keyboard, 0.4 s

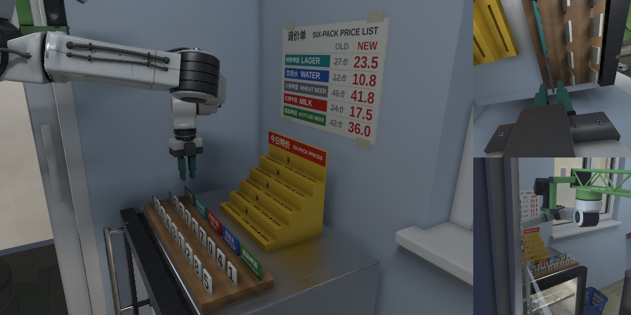R -161 380 1016, 0 100 0, -89 -1 -46, 21. Base. Camera 492, 0 30 95, 100 1 0

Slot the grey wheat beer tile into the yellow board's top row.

> a1 f4 w1
